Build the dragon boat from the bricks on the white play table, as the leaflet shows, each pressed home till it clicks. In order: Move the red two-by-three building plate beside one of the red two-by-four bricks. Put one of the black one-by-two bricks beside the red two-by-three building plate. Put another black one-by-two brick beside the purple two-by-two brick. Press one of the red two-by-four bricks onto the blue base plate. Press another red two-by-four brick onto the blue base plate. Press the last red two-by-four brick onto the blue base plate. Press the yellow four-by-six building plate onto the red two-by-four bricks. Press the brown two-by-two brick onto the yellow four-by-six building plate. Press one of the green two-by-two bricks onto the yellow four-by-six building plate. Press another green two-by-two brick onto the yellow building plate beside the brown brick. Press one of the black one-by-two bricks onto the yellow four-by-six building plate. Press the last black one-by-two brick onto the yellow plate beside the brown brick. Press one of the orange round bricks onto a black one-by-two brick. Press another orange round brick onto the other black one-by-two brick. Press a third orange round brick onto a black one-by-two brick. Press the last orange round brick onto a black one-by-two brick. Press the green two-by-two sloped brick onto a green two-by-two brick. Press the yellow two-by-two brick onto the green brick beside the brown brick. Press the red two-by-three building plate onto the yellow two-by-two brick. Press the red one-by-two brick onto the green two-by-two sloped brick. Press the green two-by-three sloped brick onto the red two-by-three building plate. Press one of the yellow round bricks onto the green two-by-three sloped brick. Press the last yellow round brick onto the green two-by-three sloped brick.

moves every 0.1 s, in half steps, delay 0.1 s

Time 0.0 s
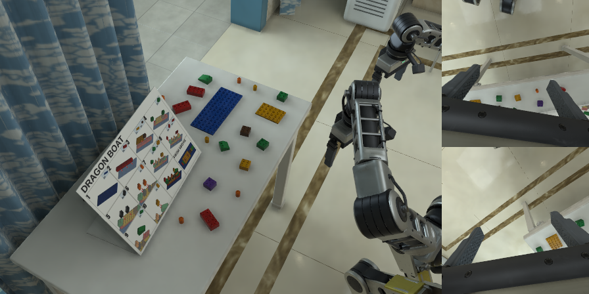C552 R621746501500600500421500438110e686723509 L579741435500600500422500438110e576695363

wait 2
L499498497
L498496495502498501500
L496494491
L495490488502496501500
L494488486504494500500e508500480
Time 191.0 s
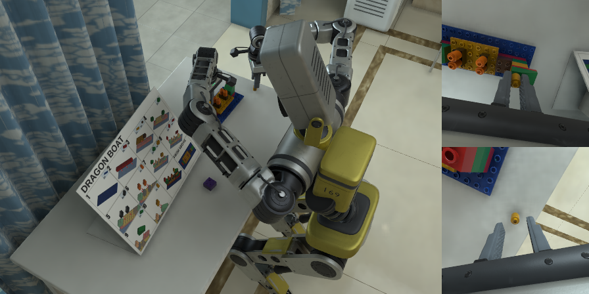C552 R531809570500600500486500599037e603752573 L487794527499600500447500415015e483729455

R501518498 L501502498
R501534498 L503502499
R500536500 L504502502
R500528500 L501504503
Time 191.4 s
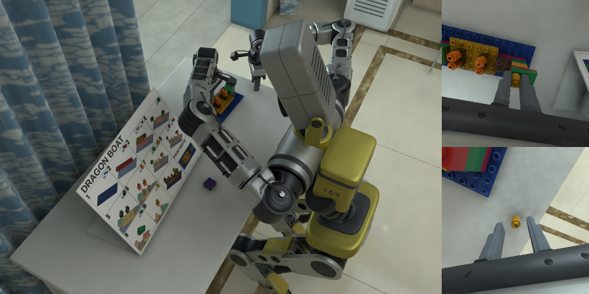C552 R531815570500600500486500599037e603753573 L487794527499600500447500415015e483729455

R500516500 L499508502
R500508500 L500512500
L500508500
R500502500 L500500500
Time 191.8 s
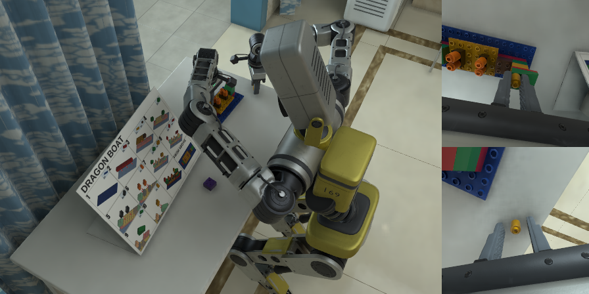C552 R531817570500600500486500599037e603754573 L487795527499600500447500415015e483730456

hold
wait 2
R500500500500500500463 L500500500500500500515
L500500500500500500510
hold
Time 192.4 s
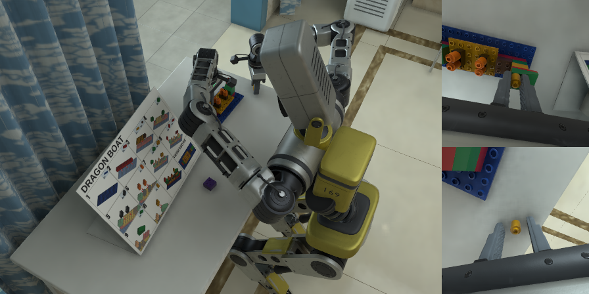C552 R531817570500600500486500599017e603754573 L487795527499600500447500415030e483730456

hold
R500486500 L500486500
R498458499 L500460500
R488436489500504500500 L504444479
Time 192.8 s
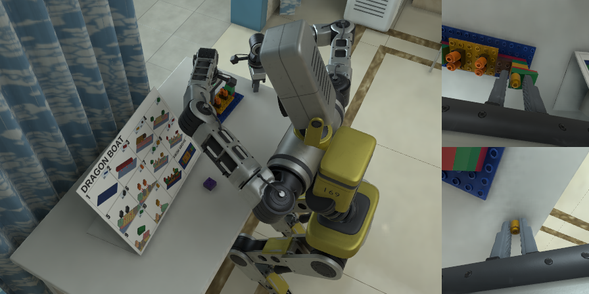C552 R531815570500600500486500599015e603753573 L487793527499600500447500415025e483728455

R466428471500514500500 L513446448e478448450
R445428454501522498500e435482512 L520458418e467442429
R430432443501528498500 L527468401e465448416
R424438438500532500500 L529478396e466456413
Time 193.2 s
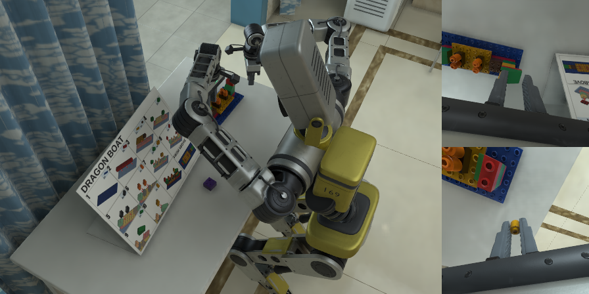C552 R524802564500600500495500600015e595751574 L490783517499600500447500415025e479720446

R421446432500534500500 L530484394e473464414
R419452431500534500500 L527492401e478474421
R415458429499534502500 L523500413e483484433
R415466429499536502500 L518510435499500497500e487492451
